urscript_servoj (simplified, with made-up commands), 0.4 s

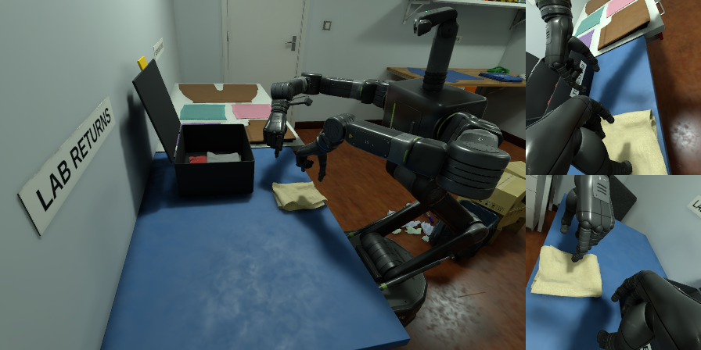R joints 97 38 -84 92 101 -56 -13, 545 -62 118, -3 9 -100, 43 90 7, 31, tips 15 15 124, 15 79 126, 7 43 74, -10 40 66, -22 39 60. L joints 110 45 -99 110 99 -53 1, 465 83 107, -7 4 -100, -44 89 7, 42, tips 15 -8 124, 16 -85 125, 6 -44 74, -10 -40 66, -22 -39 60. Torso joints 192. Base. Camera 792 807 577, -18 -83 -53, -98 18 5
right: servoj([1.6980, 0.6701, -1.4714, 1.6094, 1.7617, -0.9688, -0.2188])
right: rq_move(172)
right: set_thumb([0.015, 0.015, 0.124])
right: set_index([0.015, 0.079, 0.126])
right: set_middle([0.007, 0.043, 0.074])
right: set_ring([-0.010, 0.040, 0.066])
right: set_little([-0.022, 0.039, 0.060])
left: servoj([1.9125, 0.7794, -1.7325, 1.9229, 1.7201, -0.9185, 0.0219])
left: rq_move(144)
left: set_thumb([0.015, -0.008, 0.124])
left: set_index([0.016, -0.085, 0.125])
left: set_middle([0.006, -0.044, 0.074])
left: set_ring([-0.010, -0.040, 0.066])
left: set_little([-0.022, -0.039, 0.060])
set_torso([0.192])
set_base([0.000, 0.000, 0.0000])

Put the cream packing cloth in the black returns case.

right: servoj([1.6849, 0.6459, -1.4693, 1.5822, 1.7662, -0.9662, -0.2408])
right: set_ring([-0.010, 0.040, 0.065])
right: set_little([-0.021, 0.039, 0.059])
left: servoj([1.8982, 0.7891, -1.7282, 1.9306, 1.7359, -0.9194, -0.0124])
left: rq_move(148)
left: set_thumb([0.015, -0.009, 0.124])
left: set_index([0.016, -0.084, 0.125])
left: set_middle([0.006, -0.044, 0.075])
left: set_ring([-0.010, -0.040, 0.067])
left: set_little([-0.021, -0.039, 0.059])
set_base([0.000, 0.000, 0.0001])
